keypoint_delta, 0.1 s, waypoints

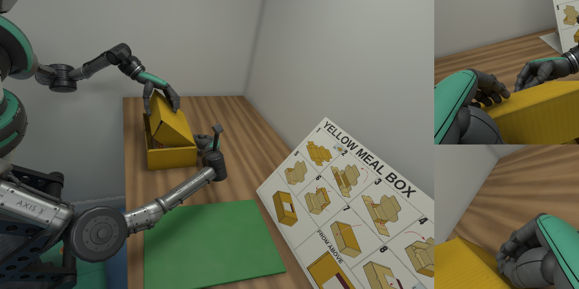R -14 490 709, -73 24 64, 69 21 70, 0, tips 15 45 123, 22 54 125, 4 50 125, -13 51 122, -27 53 110. L -132 405 732, 25 86 -45, -95 12 -29, 70, tips 15 -3 124, 21 -88 126, 4 -89 125, -13 -91 121, -27 -89 109. Base. Camera 1350, 8 58 81, 99 -13 0

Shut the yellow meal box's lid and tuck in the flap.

R500500500501501500501501500t500502499i500497499m500499499r500501500l500500500 L479523493523508508527483510t497500500i500496500m500497500r500499501l499496498 B500500500
